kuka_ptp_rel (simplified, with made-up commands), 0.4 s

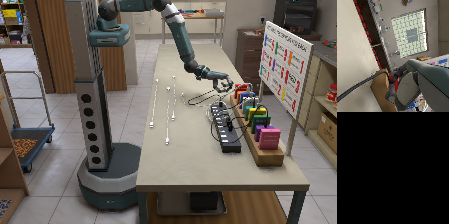R joints 25 75 84 -48 -32, 704 -300 65, 39 -53 -75, 90 6 43, 0, tips 17 35 106, 19 55 108, 7 44 68. Torso joints 800. Base. Camera 420 -1654 639, -2 89 -45, 100 1 -1

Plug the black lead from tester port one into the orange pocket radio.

PTP_REL {A1 0.94, A2 3.14, A3 -6.82, A4 3.80, A5 -0.02}
GRIP(0.2)
